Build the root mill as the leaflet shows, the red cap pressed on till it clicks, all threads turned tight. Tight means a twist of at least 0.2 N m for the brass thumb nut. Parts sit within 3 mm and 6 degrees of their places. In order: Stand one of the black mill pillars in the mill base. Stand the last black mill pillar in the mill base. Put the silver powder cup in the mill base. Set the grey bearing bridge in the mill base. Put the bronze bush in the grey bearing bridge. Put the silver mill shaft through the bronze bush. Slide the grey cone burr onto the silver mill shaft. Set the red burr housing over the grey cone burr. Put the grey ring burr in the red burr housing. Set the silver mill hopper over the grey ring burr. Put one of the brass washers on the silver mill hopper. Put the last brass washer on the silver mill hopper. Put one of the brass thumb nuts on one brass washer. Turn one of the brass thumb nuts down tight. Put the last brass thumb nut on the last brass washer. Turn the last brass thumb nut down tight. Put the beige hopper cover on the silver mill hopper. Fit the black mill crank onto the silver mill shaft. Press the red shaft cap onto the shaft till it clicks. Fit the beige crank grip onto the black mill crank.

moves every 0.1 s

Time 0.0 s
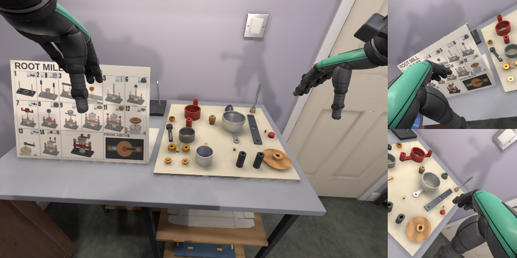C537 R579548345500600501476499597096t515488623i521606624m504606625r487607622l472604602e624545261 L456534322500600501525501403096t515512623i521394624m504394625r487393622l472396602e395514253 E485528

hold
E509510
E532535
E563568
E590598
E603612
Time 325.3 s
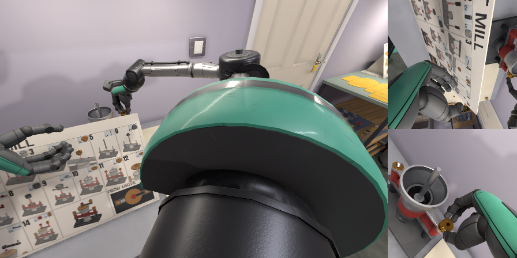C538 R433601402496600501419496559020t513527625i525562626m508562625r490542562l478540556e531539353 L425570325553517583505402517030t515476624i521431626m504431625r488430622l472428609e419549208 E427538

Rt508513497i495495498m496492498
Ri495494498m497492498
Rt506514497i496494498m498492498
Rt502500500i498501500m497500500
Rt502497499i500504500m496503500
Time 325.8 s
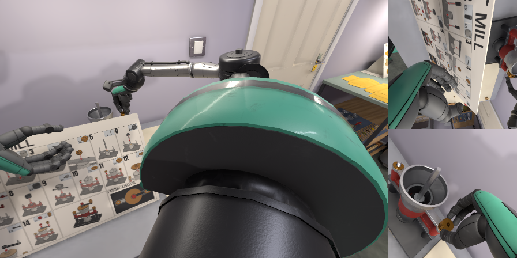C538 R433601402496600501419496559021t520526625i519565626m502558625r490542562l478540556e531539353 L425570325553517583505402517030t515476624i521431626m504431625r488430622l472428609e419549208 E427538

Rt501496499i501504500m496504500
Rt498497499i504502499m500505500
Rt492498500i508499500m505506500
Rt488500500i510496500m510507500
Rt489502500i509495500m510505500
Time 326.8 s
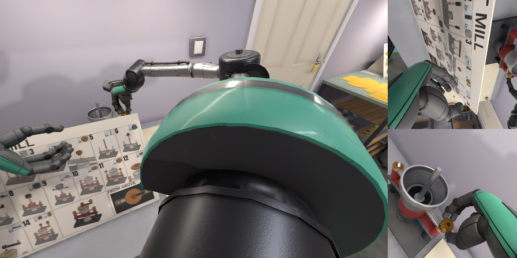C538 R433601402496600501420496559018t509528624i529559625m512563625r490542562l478540556e531539353 L425570326553517583505402517030t515476624i521431626m504431625r488430622l472428609e419549208 E427538

Rt507511498i496495499m498493498
Rt507511498i495496499m497493498
Rt508512497i495496498m496493498
Rt508512497i494496498m495492498
Rt508513497i494495498m496492498
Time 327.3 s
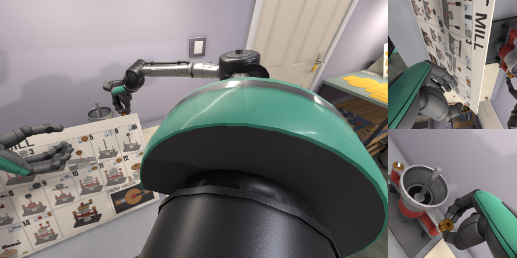C538 R433601402496600501419496559020t515527625i524562626m507561625r490542562l478540556e531539353 L425570326553517583505402517030t515476624i521431626m504431625r488430622l472428609e419549208 E427538

Ri495495498m497492498
Rt506514496i496494498m498492498
Rt502501499i498501499m497499500
Rt502498499i499503499m496502500
Rt501496500i501505500m496504500
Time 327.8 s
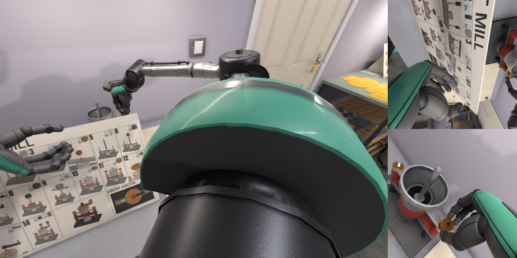C538 R433601402496600501419496559023t520525624i520566625m501559625r490542562l478540556e531539353 L425570325553517583505402517030t515476624i521431626m504431625r488430622l472428609e419549208 E427538

Rt499497500i503503500m498504500
Rt494498500i506500500m503506500
Rt489500500i509496500m508506500
Rt488501500i510494500m510506500
Rt492504500i506494500m508502500
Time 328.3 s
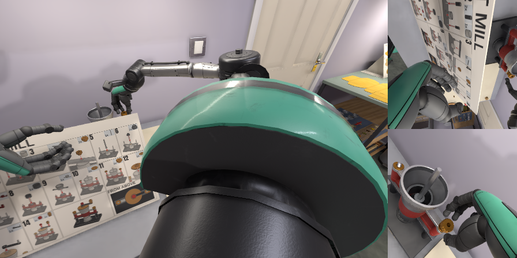C538 R433601402496600501419496559028t508523625i531563626m509568625r490542562l478540556e531539353 L425570326553517583505402517030t515476624i521431626m504431625r488430622l472428609e419549208 E427538

Rt499508499i500494499m504497499
Rt504513499i496492499m501492499
Rt506514498i495492499m499491499
Rt508511498i496495499m498493498
Ri496495498m498493498
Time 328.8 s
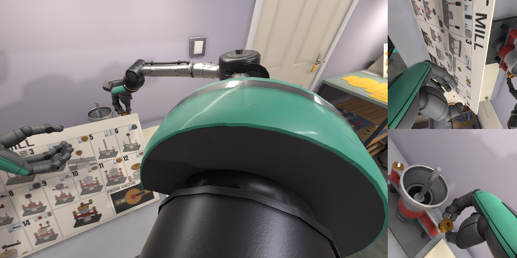C538 R433601402496600501420496559018t509528625i529559626m511563625r490542562l478540556e531539353 L425570326553517583505402517030t515476624i521431626m504431625r488430622l472428609e419549208 E427538

Rt508511498i495495498m497493498
Rt508511497i495496498m496493498
Rt509512497i494496498m496493498
Ri494495498m496492498
Rt508513496i495495498m497492498
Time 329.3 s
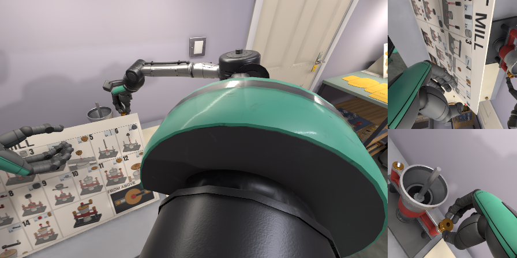C538 R433601402496600501419496559020t516527625i523563626m506560625r490542562l478540556e531539353 L425570325553517583505402517030t515476624i521431626m504431625r488430622l472428609e419549208 E427538

Ri496494498m497492498
Rt505514496i497494498
Rt502499500i499502500m497501501
Rt502496500i500505500m496504501
Rt501496500i501504500m497505500
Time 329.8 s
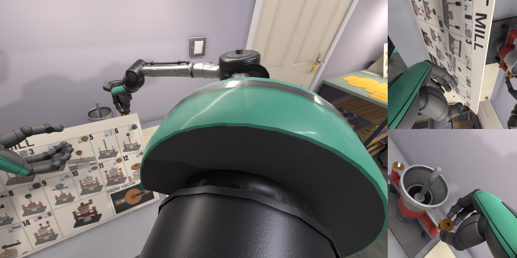C538 R433601402496600501419496559024t520524625i520567626m500560626r490542562l478540556e531539353 L425570326553517583505402517030t515476624i521431626m504431625r488430622l472428609e419549208 E427538

Rt497497500i505502500m501506500
Rt491499500i509498500m506506500
Rt488501500i510495500m510506500
Rt490503500i507494500m509504500
Rt496506499i502494499m505499499
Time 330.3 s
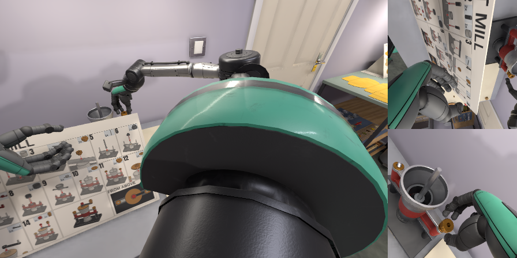C538 R433601402496600501419496559026t507524625i532563626m510568625r490542562l478540556e531539353 L425570325553517583505402517030t515476624i521431626m504431625r488430622l472428609e419549208 E427538

Rt502511499i497492499m502494499
Rt505514498i495491498m499491498
Rt508511499i496494499m499492499
Rt508510498m498493498
Ri496495499m498493498
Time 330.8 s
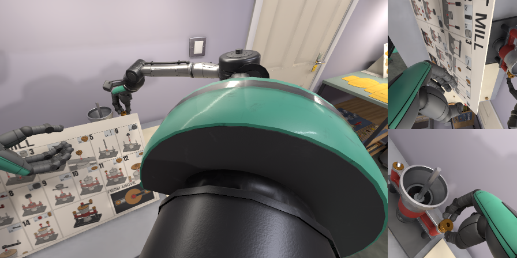C538 R433601402496600501419496559019t510528625i529560626m511563625r490542562l478540556e531539353 L425570325553517583505402517030t515476624i521431626m504431625r488430622l472428609e419549208 E427538

Rt508511497i495495498m497493498
Rt508512497i494496498m496492498
Rt508512497i494495498m495492498
Rt507513497i494495498m496492498
Rt506513496i495494498m497492498
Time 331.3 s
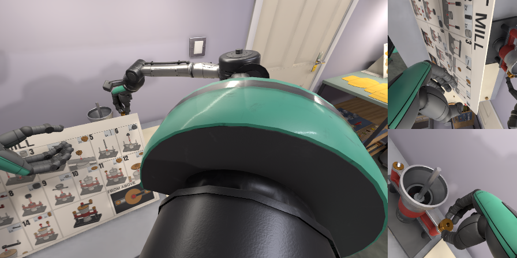C538 R433601402496600501419496559020t517527625i522563626m505559625r490542562l478540556e531539353 L425570326553517583505402517030t515476624i521431626m504431625r488430622l472428609e419549208 E427538

Rt505514496i496494498
Rt502500499i498501499m497500500
Rt501497499i500504499m496503500
Rt501496500i501505500m496504500
Rt498497500i503503500m499504500
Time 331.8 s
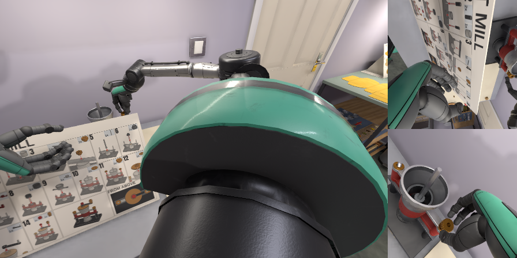C538 R433601402496600501419496559026t520524624i520568626m500561625r490542562l478540556e531539353 L425570326553517583505402517030t515476624i521431626m504431625r488430622l472428609e419549208 E427538

R500500500t493498500i507499500m504506500
Rt489500500i510495500m509506500
Rt488502500i510494500m510505500
Rt493504500i505494500m507501500
Rt500509499i499493499m503496499
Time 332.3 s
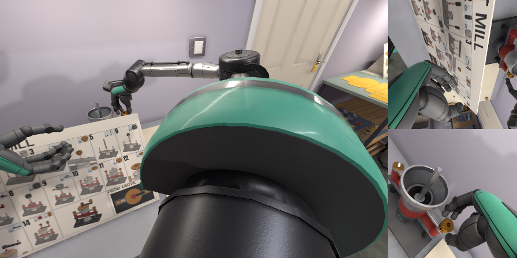C538 R433601402496600501419496559024t507525624i532561626m511567625r490542562l478540556e531539353 L425570326553517583505402517030t515476624i521431626m504431625r488430622l472428609e419549208 E427538

Rt505514498i495492498m500492498
Rt506514498i495492499m499492499
Rt507511499i496495499m498493499
Rt508511498m498493498
Ri495496498m497493498
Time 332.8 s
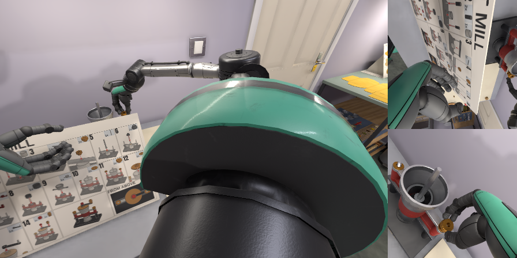C538 R433601402496600501419496559018t510528625i529559626m511563625r490542562l478540556e531539353 L425570326553517583505402517030t515476624i521431626m504431625r488430622l472428609e419549208 E427538

Rt508511497i495496498m496493498
Rt509512497i494496498m496492498
Rt508513496i494496498m496492498
Rt508513496i495495498m496492498
Rt506514496i496494498m497492498
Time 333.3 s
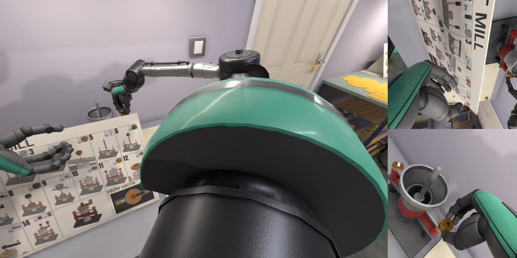C538 R433601402496600501419496559019t518527625i521564626m504558625r490542562l478540556e530539353 L425570325553517583505402517030t515476624i521431626m504431625r488430622l472428609e419549208 E427538

Ri497494498
Rt502498500i499503500m497502501
Rt501496500i500505500m496505501
Rt500496500i502504500m497506500
Rt495497500i506501500m502506500
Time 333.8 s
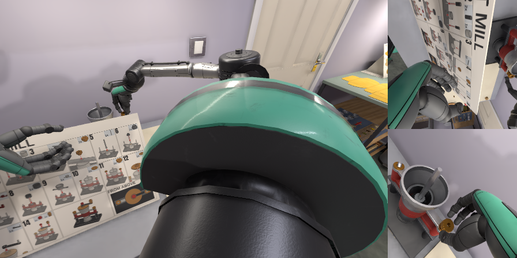C538 R433601402496600501419496559027t520523625i521568626m500562625r490542562l478540556e531539353 L425570326553517583505402517030t515476624i521431626m504431625r488430622l472428609e419549208 E427538

Rt490499500i509497500m507506500
Rt488501500i510495500m510506500
Rt491503500i507494500m508503500
Rt498507499i501494499m505498499
Rt503512499i496492499m501493499
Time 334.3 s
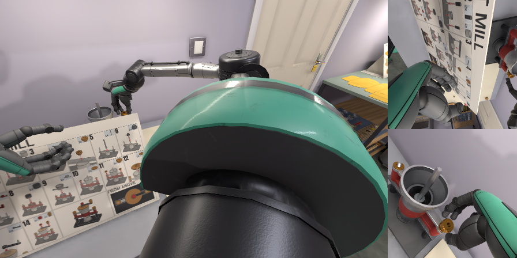C538 R433601402496600501419496559022t508527624i531560625m511566625r490542562l478540556e531539353 L425570326553517583505402517030t515476624i521431626m504431625r488430622l472428609e419549208 E427538

Rt505515497i495491498m499491498
Rt507511498i496494498m499492498
Rt508511498i496495498
Ri495496498m497493498
Rt508511497m496493498
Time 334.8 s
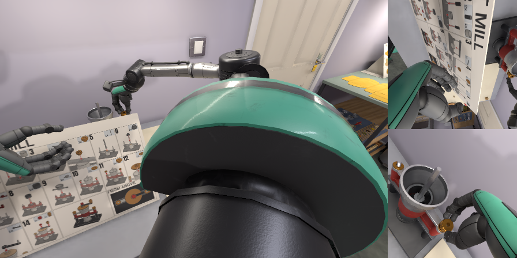C538 R433601402496600501419496559019t511528625i527561626m510563625r490542562l478540556e531539353 L425570325553517583505402517030t515476624i521431626m504431625r488430622l472428609e419549208 E427538

Rt508512497i495496498m496492498
Rt509512497i495495498m496492498
Ri494495498m496492498
Rt507513496i495494498m497492498
Ri496494498m498492498
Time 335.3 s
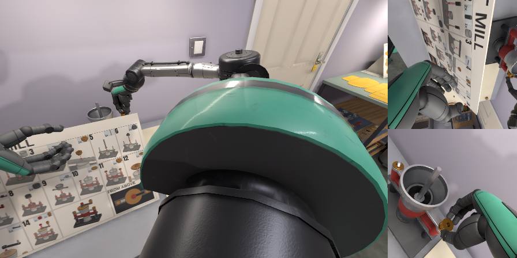C538 R433601402496600501419496559019t519527625i520564626m504558625r490542562l478540556e531539353 L425570325553517583505402517030t515476624i521431626m504431625r488430622l472428609e419549208 E427538

Rt502500500i499501500m498500501
Rt501497500i500504500m496503500
Rt501496500i501504500m496504500
Rt498497500i504502500m500505500
Rt492498500i508499500m505506500
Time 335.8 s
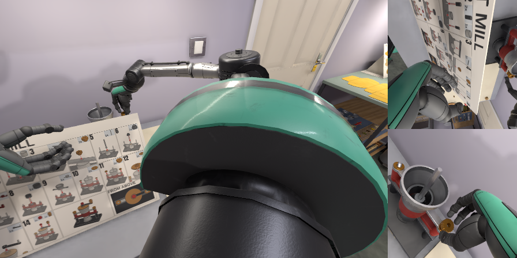C538 R433601402496600501419496559028t519523625i522568626m501563625r490542562l478540556e531539353 L425570326553517583505402517030t515476624i521431626m504431625r488430622l472428609e419549208 E427538

Rt488500500i510496500m509507500
Rt489502500i509495500m509505500
Rt495505500i504494500m506500500
Rt501511499i498492499m503494499
Rt505514497i494491498m500491498
